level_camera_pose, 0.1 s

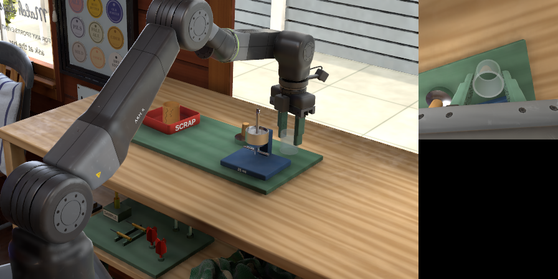R 208 699 1562, 0 100 0, 60 0 -80, 45. Base. Camera 754, 1 41 91, 100 -1 0
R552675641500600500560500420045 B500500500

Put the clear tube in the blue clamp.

R552672641500600500560500420035
